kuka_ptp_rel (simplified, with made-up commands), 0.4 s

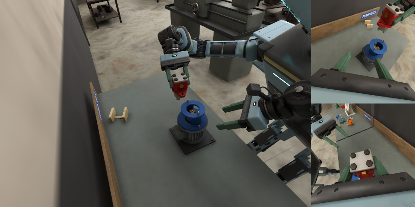R joints 100 44 -45 97 -65 79 -35, 519 -133 325, 3 83 -56, 100 -3 1, 54. L joints 150 42 -101 140 67 -56 -106, 422 45 289, 59 -49 -64, -64 -77 0, 70. Torso joints 411. Base. Camera 660 361 715, -5 -72 -69, -98 18 -11

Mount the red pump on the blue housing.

R: PTP_REL {A1 -2.16, A2 -2.41, A3 0.39, A4 2.91, A5 4.45, A6 3.40, A7 -5.14}
R: GRIP(44.0)
L: PTP_REL {A1 -0.02, A2 -0.07, A3 -0.01, A4 -0.07, A5 0.00, A6 0.00, A7 -0.01}
